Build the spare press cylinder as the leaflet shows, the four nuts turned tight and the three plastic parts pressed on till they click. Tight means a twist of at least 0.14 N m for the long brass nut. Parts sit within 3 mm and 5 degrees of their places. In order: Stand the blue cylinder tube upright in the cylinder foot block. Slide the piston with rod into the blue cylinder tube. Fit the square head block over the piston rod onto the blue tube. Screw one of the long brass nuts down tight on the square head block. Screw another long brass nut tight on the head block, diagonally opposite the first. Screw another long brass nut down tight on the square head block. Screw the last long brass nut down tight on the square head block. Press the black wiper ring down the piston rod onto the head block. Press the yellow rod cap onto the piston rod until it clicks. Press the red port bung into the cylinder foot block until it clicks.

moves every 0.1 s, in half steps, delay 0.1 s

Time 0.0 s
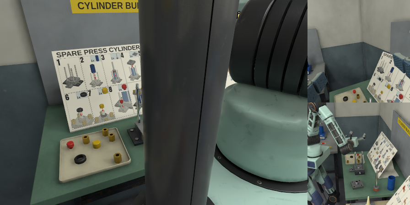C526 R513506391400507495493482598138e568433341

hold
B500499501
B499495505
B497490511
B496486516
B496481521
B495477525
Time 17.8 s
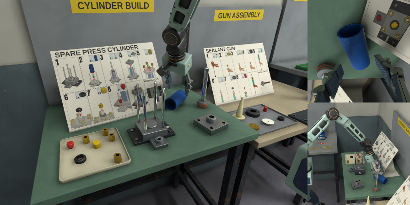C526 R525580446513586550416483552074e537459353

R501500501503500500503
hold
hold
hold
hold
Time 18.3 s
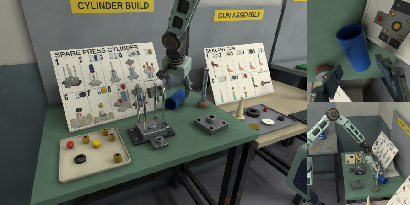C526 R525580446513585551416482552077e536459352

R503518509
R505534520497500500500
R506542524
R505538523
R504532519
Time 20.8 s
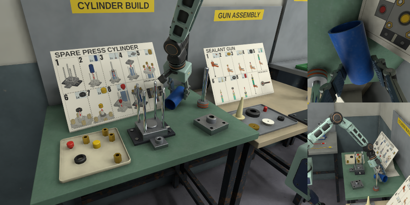C526 R527584452512586549417481553057e539462359

R503468483492516524500
R503488480491518528500
R506500478489520529500
R505500476489520529500
R504500477489520529500
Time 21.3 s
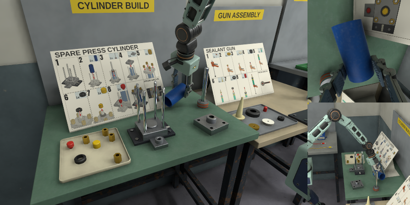C526 R529581447497591541435467568056e553452363

R505500476489518529500
R505500476488518531500
R505500476489520532500
R505500476491520531500
R504500477489518529500
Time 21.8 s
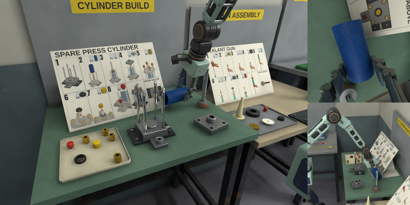C526 R530582440478591534459460582056e572448370

R504500477488520531500
R506502478488520531500
R506502475488518531500
R505500476489518532500
R504500477491520531500
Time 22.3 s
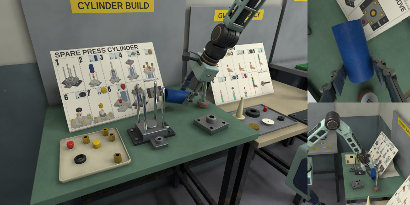C526 R531583434460586531487461591056e597451378

R505502476489520529500
R505502476488518531500
R506500478489518532500
R505500476489518532500e604562512
R504500475491520531500e599570506
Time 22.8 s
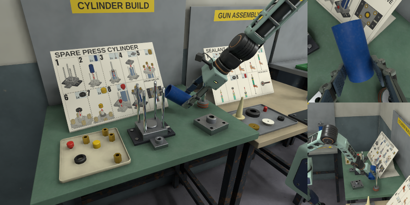C526 R533584428443575532514471595056e625463383

R504502477491520531500e600580502
R505504479491518531500
R505506482489518532500
R503510486488518531500
R500514492489518529500
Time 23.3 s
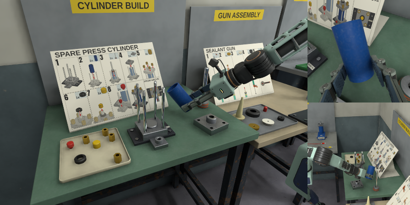C526 R534586423430561537538488592056e649487382

R499516496492518529500
R500512497494514522500
R501508499495510515500
hold
R500500497501502504500
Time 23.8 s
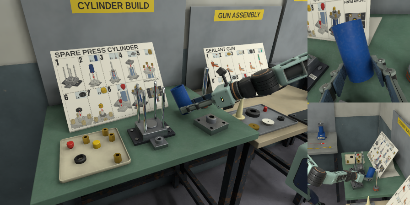C526 R533589423425551543550500587056e660509377

R501498499500500503500
hold
hold
hold
R500502500
R499506499501500501500
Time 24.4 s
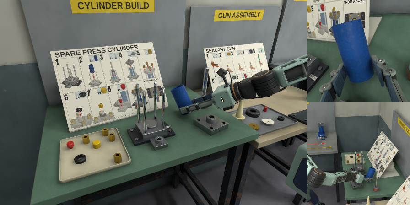C526 R533589423425550542550501587056e661510376

R501506499
R501506499
R501506499
R499506499
R501498499
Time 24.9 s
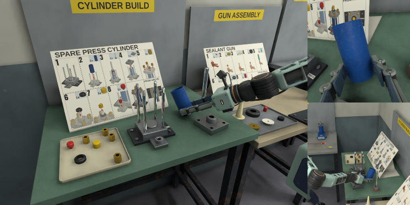C526 R533591423424549543550501587056e661513375

hold
R500498500
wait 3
R501500499500500500500
R503500497
R504502496499500499500
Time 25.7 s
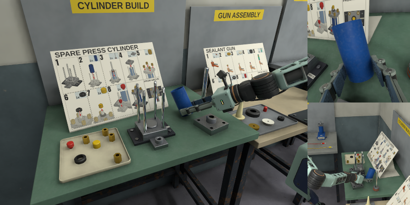C526 R534591423425550543550501587056e661512376

R507504496499500496500
R509506495497500494500
R510510496495500494500
R510512496495500494500
R510516496496500493500
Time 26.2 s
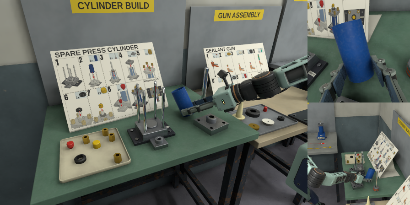C526 R535591422425552542549500587056e661509376

R510518496495502491500
R510520496
R510520496495500491500
R510522496493500490500
hold
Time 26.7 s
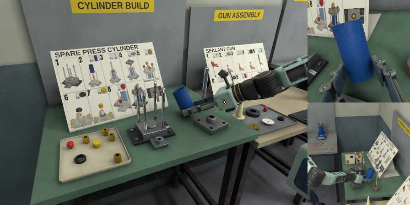C526 R536591421426553542549500587056e660507377

hold
R504514499497500497500
R500506500500500500510
R499504501
hold
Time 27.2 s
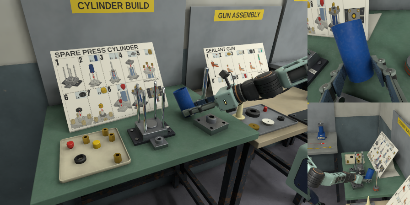C526 R536592421425552542549501587063e661509375

hold
hold
R500500500500500500490
hold
R500500500
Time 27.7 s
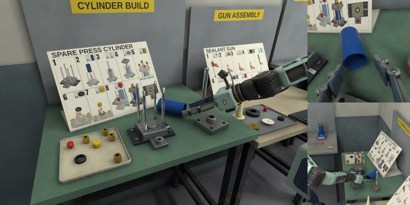C526 R535591421426553541549500587065e660508376

hold
hold
R506482497499500499515
R507464496499498496521
R499468499496494490500
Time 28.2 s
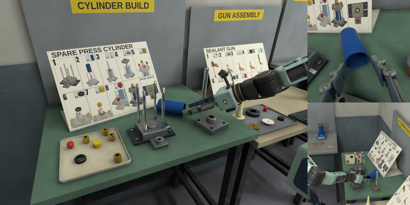C526 R536589421426554541549500587060e660502376

R487484507491490484517
R483490511489488480500
R483490511491488481503
R483492508492490483500
R487494507493492487500
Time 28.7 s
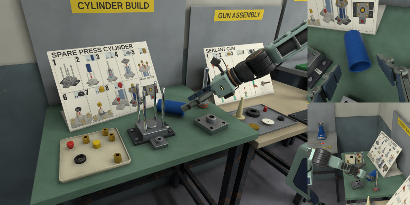C526 R533584423432567530540500592084e641476383

R493496504496496493500
R499496501500498497500
hold
hold
R487516504
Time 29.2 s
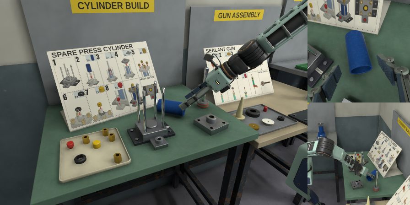C526 R532583423435571526537500593084e636472383

R474528511
R468534513
R470532512
R476528509
R480522508501500501500
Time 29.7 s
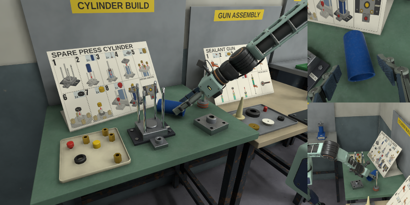C526 R525591426435571526537500593084e630480390

R489512505
hold
R500498500
R500498500500500500466
hold
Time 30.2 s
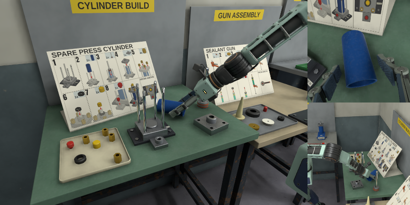C526 R523593427434570527537500593084e630482391

hold
hold
hold
hold
hold
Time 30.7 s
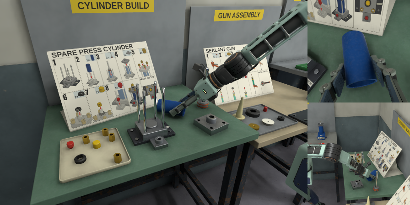C526 R523593427434570526537500593056e630482391

R500500500500500500492
hold
hold
hold
hold
R500472500
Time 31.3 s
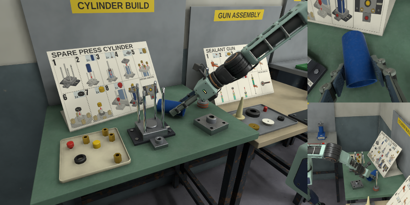C526 R523593427434570526537500593056e630482391

R500444500499498499500
R500432503502494490500
R503442506503492480500
R503462509502488473500
R505478511502486468500
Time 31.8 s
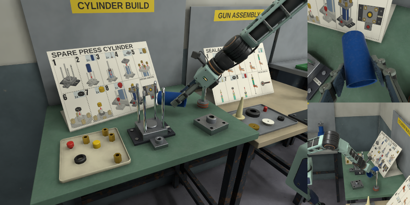C526 R523581428441577523532496595056e614458383

R507486513504486466500
R505486514504486466500
R505486514504486466500
R507488513505486468500
R507488513505484468500e415492468
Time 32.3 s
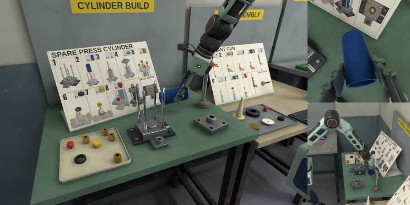C526 R525578431466592518515487598056e581446372

R507486513504484466500e422500472
R508488514504486466500e427508475
R508490514505486465500e431514477
R507488513505484465500
R507486513504484466500
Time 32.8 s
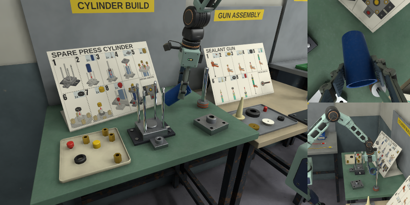C526 R527575434495598518496482598056e561448365

R508488514504484466500
R508490514504484466500
R505490511504486466500
R504492510504486466500
R505494509504484466500
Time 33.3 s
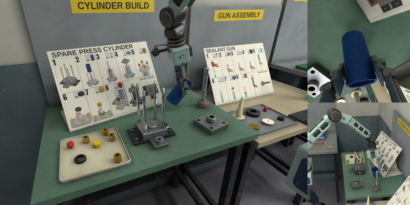C526 R528573438525594522476484596056e547456362

R505498506502484468500
R504502504502484468500
R503508503502486465500
R501510501502486465500
R500510500504484469500
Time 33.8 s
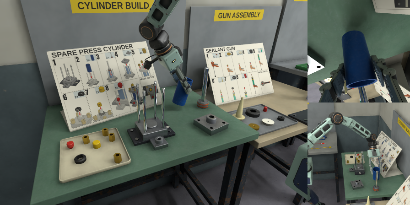C526 R529574439551581529459494591056e534469360

R501506499502488476500
R500504500502492482500
hold
R500498500500498497500
hold
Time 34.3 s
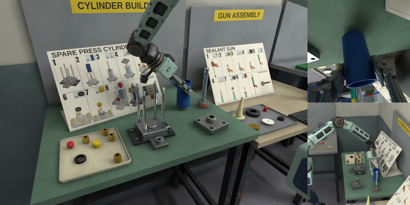C526 R529576439561571535451500587056e529475358

R500498497
hold
R500502497
R500506500
R500510500
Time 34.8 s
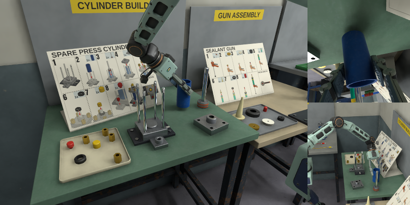C526 R530577439561571535450500587056e529476358

R500508500
R500508497
R499508499
R499508499
R500508500
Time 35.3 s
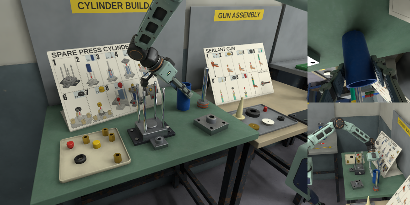C526 R530580439561571535451500587056e528478358

R501508499
hold
R499504499
R499498499
hold
hold
